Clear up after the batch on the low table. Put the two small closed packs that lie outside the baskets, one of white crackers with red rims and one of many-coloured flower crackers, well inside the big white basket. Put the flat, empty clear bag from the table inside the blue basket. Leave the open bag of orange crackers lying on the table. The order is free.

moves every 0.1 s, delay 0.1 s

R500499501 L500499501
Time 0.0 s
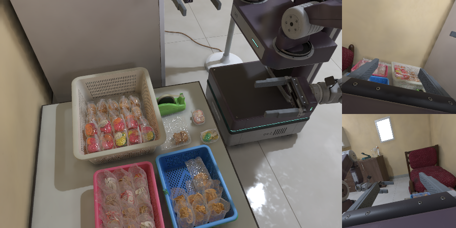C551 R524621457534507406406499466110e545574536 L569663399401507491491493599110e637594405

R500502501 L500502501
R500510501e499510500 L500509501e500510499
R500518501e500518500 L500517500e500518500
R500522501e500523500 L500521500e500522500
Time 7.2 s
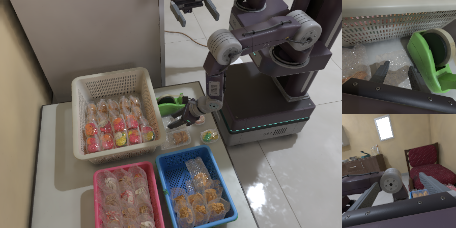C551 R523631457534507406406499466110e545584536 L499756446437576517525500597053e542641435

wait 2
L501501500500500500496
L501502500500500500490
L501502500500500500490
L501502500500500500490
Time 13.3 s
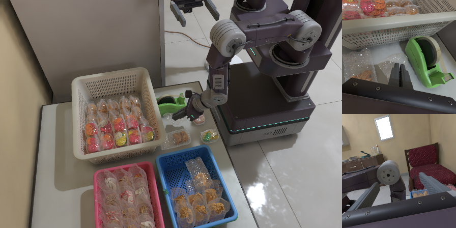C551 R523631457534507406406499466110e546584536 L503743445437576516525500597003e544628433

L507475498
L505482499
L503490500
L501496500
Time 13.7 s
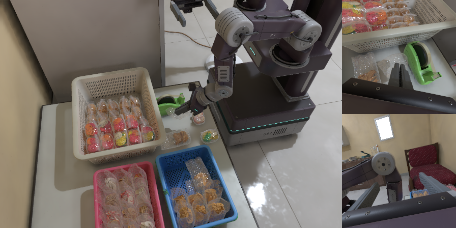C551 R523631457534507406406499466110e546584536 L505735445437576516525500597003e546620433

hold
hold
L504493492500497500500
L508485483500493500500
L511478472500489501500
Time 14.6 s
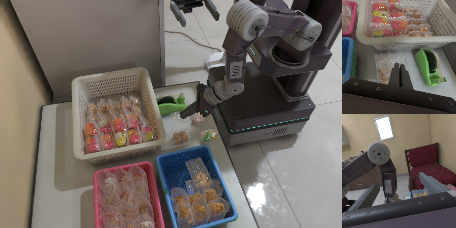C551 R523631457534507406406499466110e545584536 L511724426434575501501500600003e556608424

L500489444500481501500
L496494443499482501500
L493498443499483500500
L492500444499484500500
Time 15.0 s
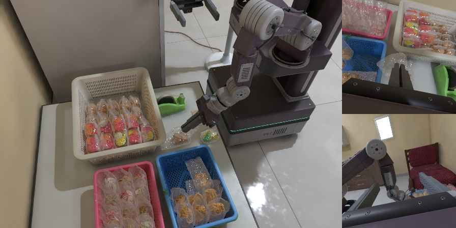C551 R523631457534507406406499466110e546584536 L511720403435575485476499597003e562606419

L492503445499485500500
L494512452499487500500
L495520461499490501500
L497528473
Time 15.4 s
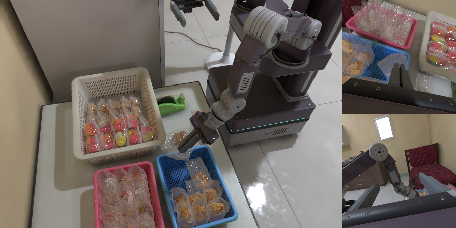C551 R523631457534507406406499466110e546584536 L508724382439575472458499591003e562613413

L498532483499498500500
L499535490
L500535494
L500530497500500500500
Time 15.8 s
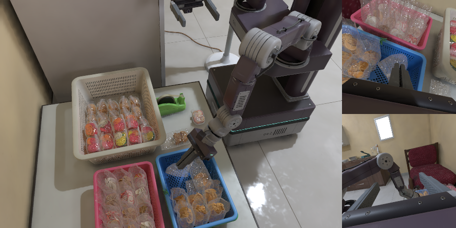C551 R523631457534507406406499466110e546584536 L507738375440574470455500589003e561628409

L500522498500500500537
L500511499
hold
hold
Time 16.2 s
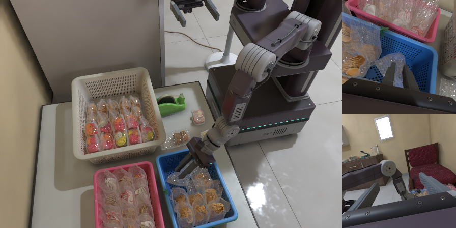C551 R523631457534507406406499466110e546584536 L507746374440574471455499589040e561634408

L500499501
hold
hold
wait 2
L503488502500501500500
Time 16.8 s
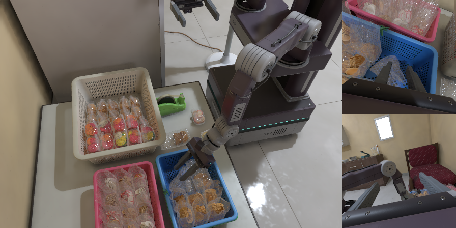C551 R523631457534507406406499466110e546584536 L507746375440575470455500589040e560634408

L507477503
L510465505500501499500
L513459508500502499504
L518457516500503499500
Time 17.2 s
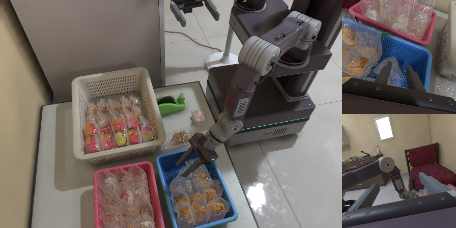C551 R523631457534507406406499466110e545584536 L510735376440575471457500590040e563620409

L522460524501503499512
L526469533501505499500
L529479540501506499508
L530491544500507498500
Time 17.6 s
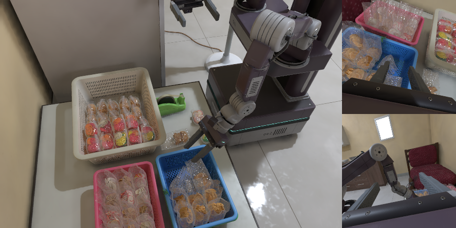C551 R524631457534507406406499466110e545584536 L520721387440576475462500592060e568605413

L530500545500507498508
L529511544501508499500
L528521542501508499508
L527529539501509499500
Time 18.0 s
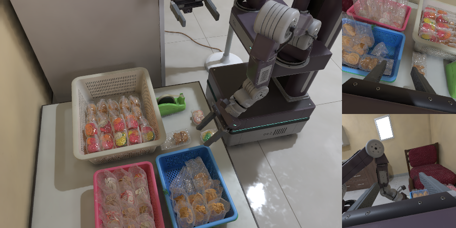C551 R524631457534507406406499466110e545584536 L532722405439577481471501596076e567608412

L525532537501508499506
L522531533501508499500
L520528529501507499503
L515521522501506499500
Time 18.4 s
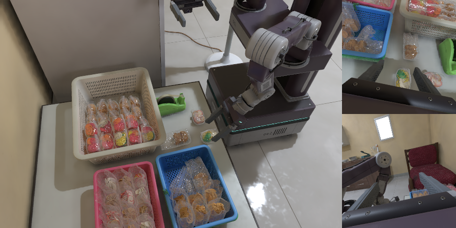C551 R523631457534507406406499466110e546584536 L541735420439578488482501598085e565627405

L511515516500504500500
L506507509500503500500
hold
hold
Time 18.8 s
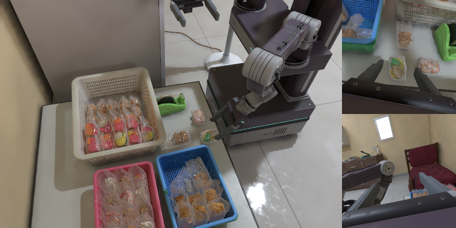C551 R523631457534507406406499466110e545584536 L545741425439578492487500599085e565634403

hold
L497509500
L494519499500500501500
L492525499
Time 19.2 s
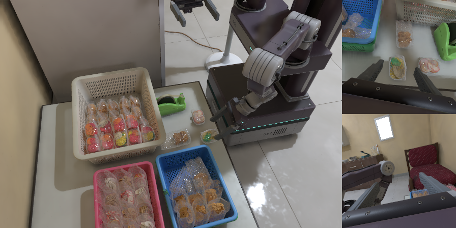C551 R523631457534507406406499466110e545584536 L544743425439579492488500599085e564638404

L491525499
L492522500
L493517500
L496510500
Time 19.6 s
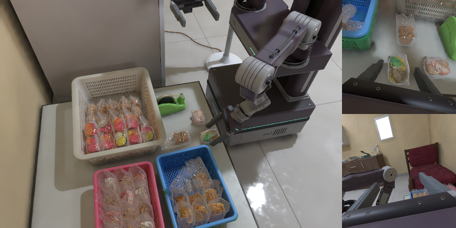C551 R523631457534507406406499466110e545584536 L540754425438578492488500599085e561646407

hold
hold
L500498500500499500462
hold
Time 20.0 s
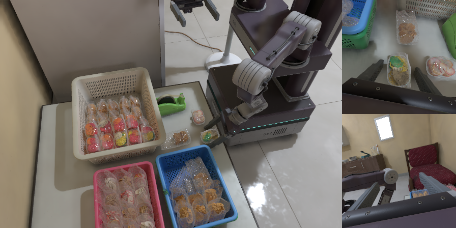C551 R523631457534507406406499466110e545584536 L540755425438578492487500599085e561647407

hold
hold
hold
hold
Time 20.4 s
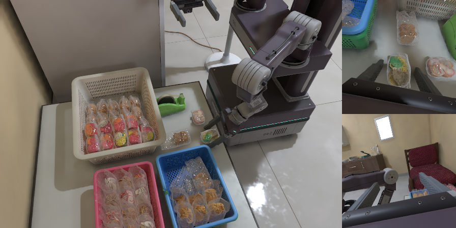C551 R523631457534507406406499466110e545584536 L539755425438578492487500599061e560647407

hold
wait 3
L501498500
L500488500
L498476501
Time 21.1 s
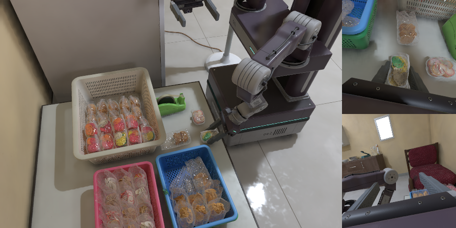C551 R523631457534507406406499466110e545584536 L540755425438578492487500599047e561645407

L494465502
L489462503
L488467503
L489476503
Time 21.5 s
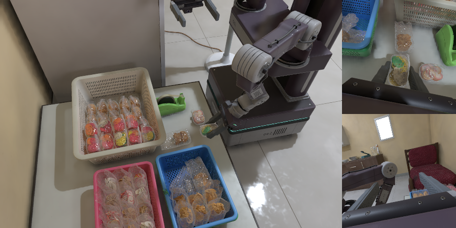C551 R523631457534507406406499466110e545584536 L537741425438578492487500599047e557629412

L493487503500501501500
hold
hold
hold
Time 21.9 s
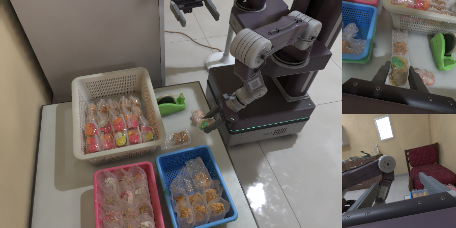C551 R523631457534507406406499466110e545584536 L534737426438578492487500599047e556626414

L492493503500503501500
L482486506500507501500
L472479510500511501500
L465475512500514501500
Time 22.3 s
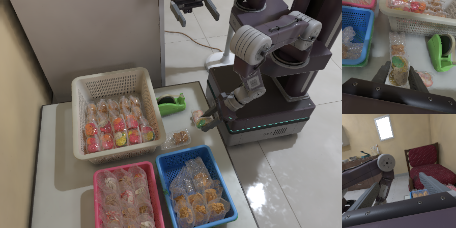C551 R523631457534507406406499466110e545584536 L529733427437577496494500600047e556619418

L460472513500515502500
L458471514501514502500
L456473515501513502500
L454476515501512502500
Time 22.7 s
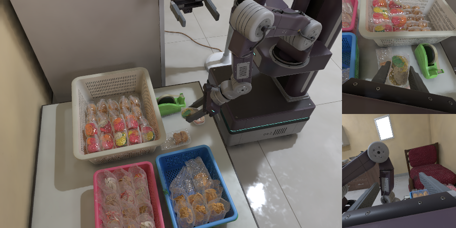C551 R523631457534507406406499466110e545584536 L512722433436576510514499599047e556606427

L452480515500510503500
L451483515500508503500
L451487516501506502500
L450491515501505502500
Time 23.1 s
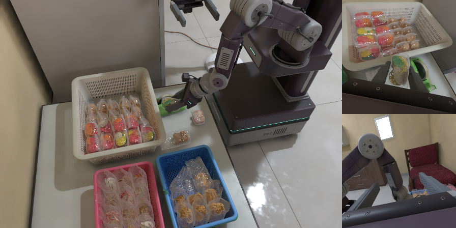C551 R523631457534507406406499466110e546584536 L492715439436574519527500596047e553604435

L449494515501503503500
L449497515
L449499515501499503500
L449500514501497503500
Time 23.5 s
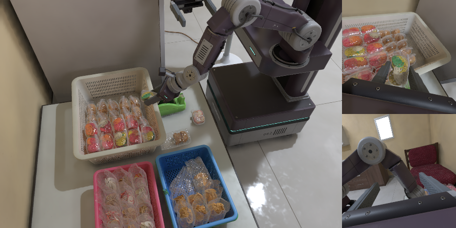C551 R523631457534507406406499466110e546584536 L470713444435573522531499595047e547611441

L449502513501496503500
L451505513500495503500
L458512511500495502500
L466517509500496502500
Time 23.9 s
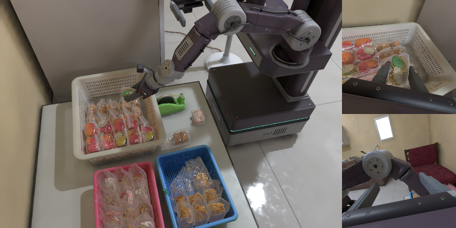C551 R523631457534507406406499466110e546584537 L450715449432571519526500597047e541624447

L474523506
L480527505
L485530504
L489531503
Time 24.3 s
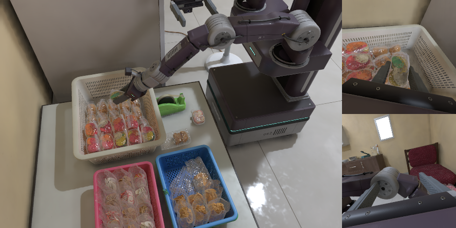C551 R523631457534507406406499466110e546584537 L439724452430570517524500597047e538643449

L493527503
L496522502501499500522
L499513501
L501506499
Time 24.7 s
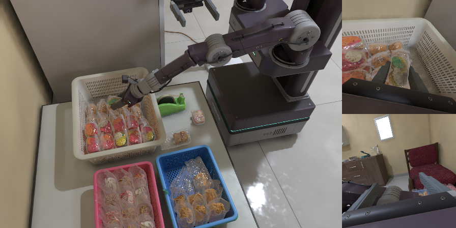C551 R523631457534507406406499466110e546584537 L436734453431570517523500597047e541661450

hold
hold
hold
hold
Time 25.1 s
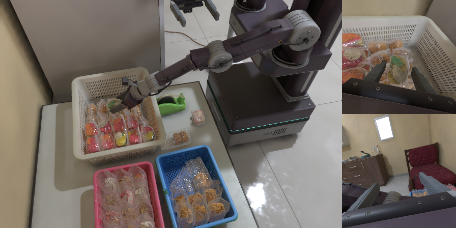C551 R523631457534507406406499466110e546584536 L436735452430570517523499597069e541662450

hold
hold
hold
L504488501499504500500
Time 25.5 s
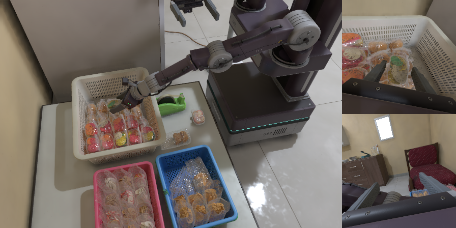C551 R523631457534507406406499466110e546584536 L436735452430570517523499597069e541662450

L509475500499509500500
L516462499499514499500
L523458499499517498500
L533460499499519498500
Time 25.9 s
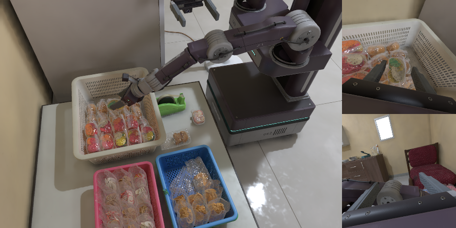C551 R523631457534507406406499466110e546584536 L440725452434570525536501593069e539641445

L543467499499520498503
L552479499499519498500
L558489498499518498505
L560497498499516498500
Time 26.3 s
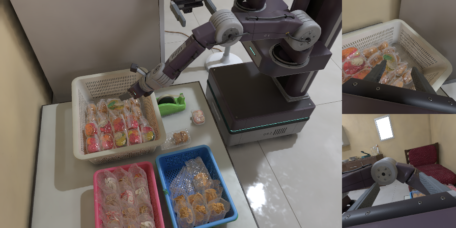C551 R523631457534507406406499466110e546584536 L458713452443572540559502581074e544621438

L561500498499514498500
L561505499499512497500
L560510498499510497504
L558516498500508497500
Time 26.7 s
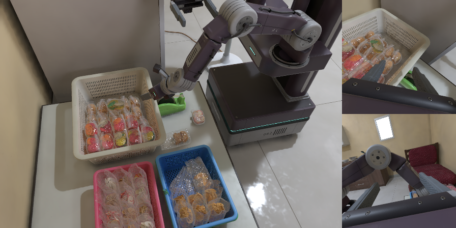C551 R523631457534507406406499466110e545584536 L482714451452574547572502569078e550611433

L556520497499506498500
L554525497499505498500
L552529497499503498504
L551531497499501497500
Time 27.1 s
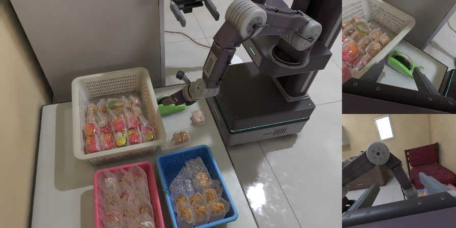C551 R523631457534507406406499466110e546584536 L505723450457575550577502563082e553613426

L550531497499499497500
L546529497499498498500
L541526497499498498503
L532520498
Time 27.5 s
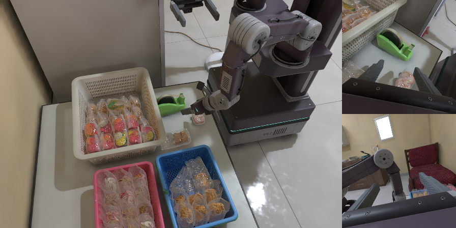C551 R523631457534507406406499466110e546584536 L524736449458577548576501565085e556621417

L522514499499499499500
L511507499499499499500
L504502500
hold
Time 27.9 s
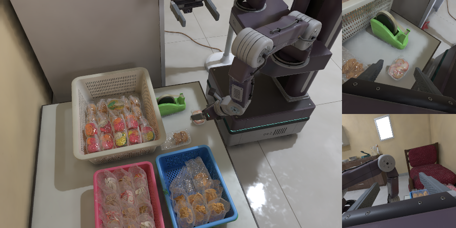C551 R523631457534507406406499466110e546584536 L532741448458577547575500566085e557625413

hold
L499509504
L498519508
L496524510
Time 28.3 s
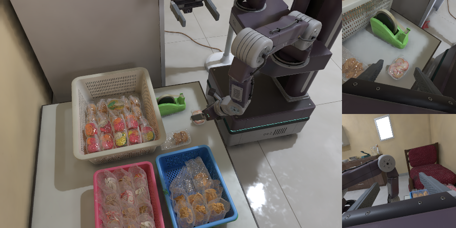C551 R524631457534507406406499466110e546584536 L532744449458578547575500566085e555629414

L495524509
L495522508
L495517506
L497509503
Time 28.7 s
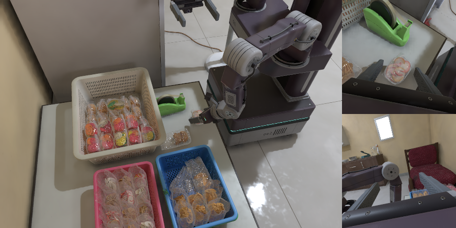C551 R523631457534507406406499466110e546584536 L529754453458578547575500566085e552638417

hold
hold
L500499500500500500462
hold
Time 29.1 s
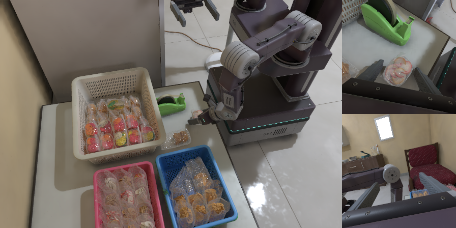C551 R523631457534507406406499466110e546584536 L529755453458578547575500566085e552639417

hold
hold
L501500500500500500497
hold
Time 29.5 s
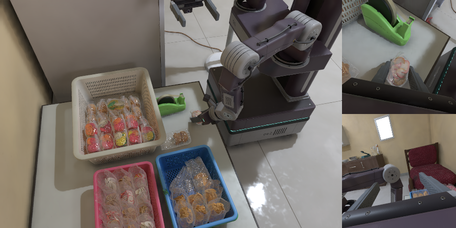C551 R523631457534507406406499466110e546584536 L529755453458578547575500566046e552639417

hold
hold
L500497500
L499487500
L498476501
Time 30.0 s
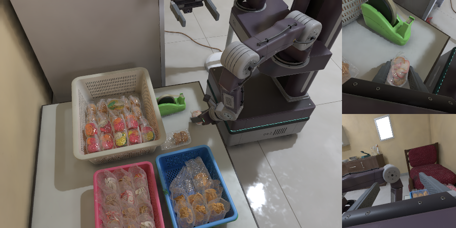C551 R523631457534507406406499466110e545584536 L529755453459578547575500566046e552637417

L494466501
L489462501
L487467501
L489476501
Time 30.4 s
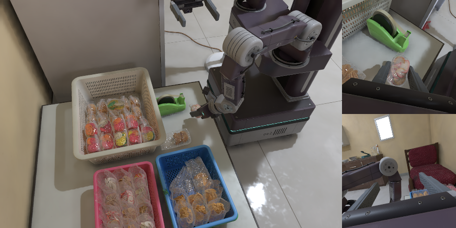C551 R523631457534507406406499466110e545584536 L526741453459578547575500566046e552623421

L494487501
L498495501
hold
hold
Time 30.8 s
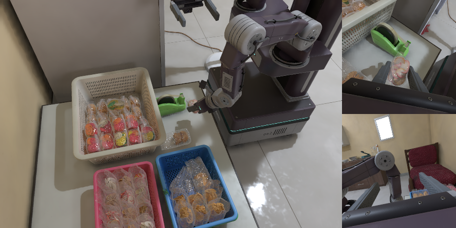C551 R523631457534507406406499466110e545584536 L523736454459578547575500566046e552620422

hold
L491493501500498500500
L482487502500497500500
L472480504499496500500
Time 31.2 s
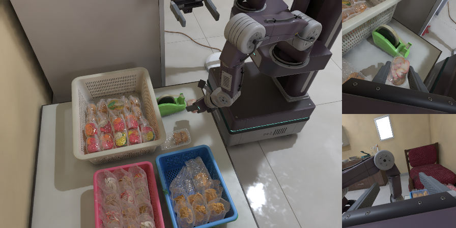C551 R523631457534507406406499466110e546584536 L520734454458578546574500568046e552617424

L464475504500494500500
L459471505500493500500
L457471505500493500500
L455472505500493500500
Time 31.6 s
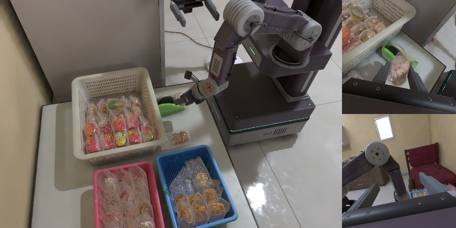C551 R523631457534507406406499466110e545584536 L504724455454579542567499574046e551609434

L453476505500492501500
L451481505499491501500
L450487505499491500500
L448494505500491500500
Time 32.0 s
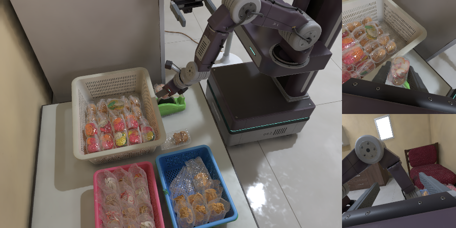C551 R523631457534507406406499466110e546584536 L483716457450579536558500581046e549607442

L449501504500491501500
L455509504500492501500
L462515503500493501500
L470520502
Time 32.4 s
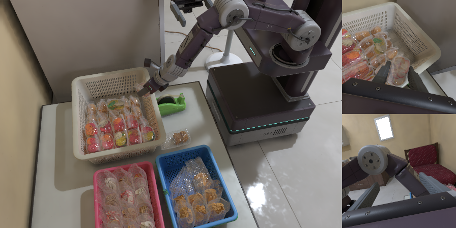C551 R523631457534507406406499466110e546584536 L464719459447579531549499587046e543618446

L477524502
L483528501
L488529501
L491525500
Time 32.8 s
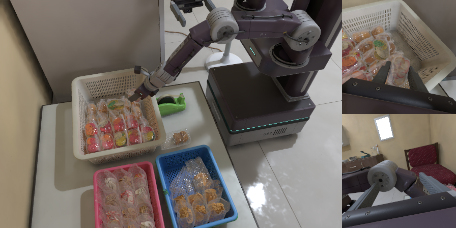C551 R523631457534507406406499466110e546584537 L456730459446579530548500588046e539633447

L494520500499499500523
L497512500
hold
L501500499500500501500
